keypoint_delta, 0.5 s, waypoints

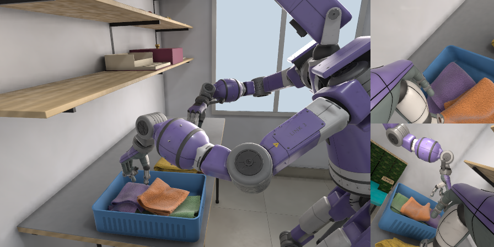R 33 359 962, -18 91 -37, -40 -41 -82, 27, tips 15 18 124, 15 77 126, 7 43 75, -10 40 66. L -164 419 685, 10 99 -5, 87 -11 -48, 22, tips 15 -21 124, 15 -73 125, 7 -44 74, -10 -40 66. Base. Camera 569, -1 32 95, 100 3 0

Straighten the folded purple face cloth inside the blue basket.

R500500500502501504499498496t500500500i500500500m500500500r500500500 L572455478513497505499500496t500503500i500498500m500500500r500499500 B500500500
